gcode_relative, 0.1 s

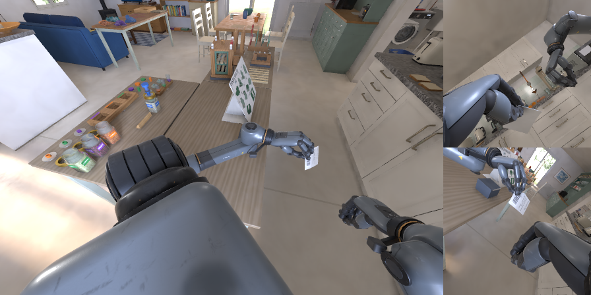R 473 -51 1006, 0 0 -100, 71 70 0, 0, tips 16 41 123, 24 52 125, 6 50 124, -13 51 121. L 532 155 1046, 46 -68 -57, -32 47 -82, 0, tips 16 -41 123, 24 -52 124, 6 -55 124, -13 -50 121. Base. Head 56 51. Camera 95 63 1487, 36 52 -77, 83 -56 0

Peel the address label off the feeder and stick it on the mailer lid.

T2 G91 G1 X-0.3 Y0.3 Z0.1
M100 (base) 0.0 0.0 2.7
